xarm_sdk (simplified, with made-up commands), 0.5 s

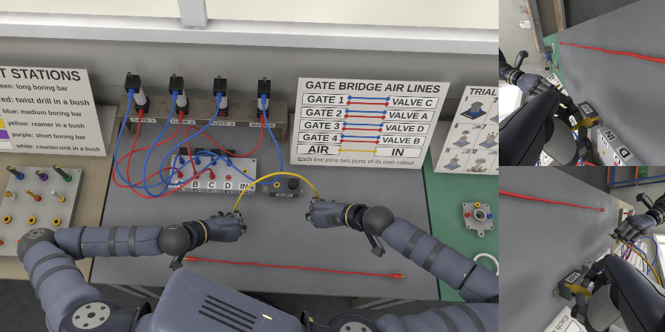R 440 -227 112, 69 9 -72, -35 91 -22, 2, tips 19 34 106, 18 57 107, 7 45 63, -10 43 56, -22 42 51. L 399 18 104, 77 -15 -63, 29 95 13, 1, tips 18 -36 106, 18 -58 108, 7 -46 63, -10 -44 55, -22 -42 50. Base. Camera 82 -48 1191, 40 2 -92, 5 -100 0
right.set_servo_cartesian([440.2, -226.5, 112.0, -163.2, 41.6, -147.7])
right.set_gripper_position(16)
right.move_thumb(19.1, 34.1, 105.9)
right.move_index(18.5, 57.1, 107.2)
right.move_middle(6.8, 44.6, 62.7)
right.move_ring(-9.9, 43.3, 55.8)
right.move_little(-21.6, 41.6, 51.1)
left.set_servo_cartesian([398.5, 18.2, 103.7, 168.1, 50.2, 153.8])
left.set_gripper_position(7)
left.move_thumb(18.5, -35.8, 105.7)
left.move_index(18.4, -57.7, 107.6)
left.move_middle(6.6, -45.5, 62.9)
left.move_ring(-10.0, -43.6, 55.4)
left.move_little(-21.8, -41.8, 50.4)
base.move(0.0, 0.0, 0.0)

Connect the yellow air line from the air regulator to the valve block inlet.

right.set_servo_cartesian([450.1, -221.1, 112.9, -165.7, 48.6, -154.9])
right.set_gripper_position(0)
right.move_thumb(20.1, 42.8, 101.5)
right.move_index(20.6, 48.8, 102.7)
right.move_ring(-10.0, 42.7, 55.9)
right.move_little(-21.2, 41.6, 51.1)
left.set_servo_cartesian([423.3, 4.8, 93.2, 174.9, 58.2, 165.3])
left.set_gripper_position(0)
left.move_thumb(20.8, -54.7, 93.8)
left.move_index(22.6, -38.7, 94.8)
left.move_middle(6.6, -45.5, 62.2)
left.move_ring(-10.2, -43.5, 55.4)
left.move_little(-21.0, -41.0, 51.0)
